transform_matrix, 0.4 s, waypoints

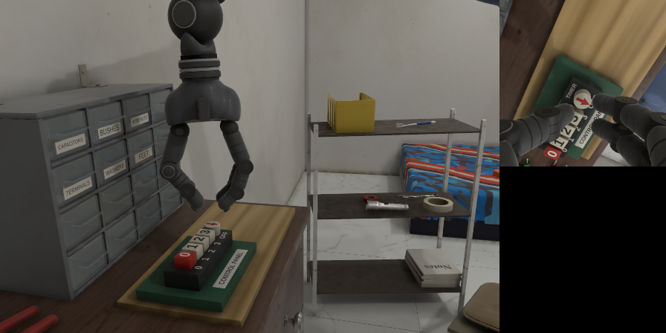R 738 -1 119, -3 5 -100, -94 -33 1, 19, tips 0 -21 175, 15 20 177, -15 21 178. Base. Camera 555 580 343, 19 -94 -28, -98 -19 -4
matrix: 0.328 -0.944 -0.029 0.738 -0.943 -0.329 0.054 -0.001 -0.061 0.010 -0.998 0.119; gripper: 0.019; thumb: 0.000 -0.021 0.175; index: 0.015 0.020 0.177; middle: -0.015 0.021 0.178
base: 0.000 0.000 0.000

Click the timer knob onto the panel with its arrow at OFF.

matrix: 0.331 -0.895 0.298 0.702 -0.943 -0.307 0.126 -0.013 -0.021 -0.323 -0.946 0.173; gripper: 0.043; thumb: 0.000 -0.033 0.177; index: 0.015 0.032 0.178; middle: -0.015 0.032 0.178
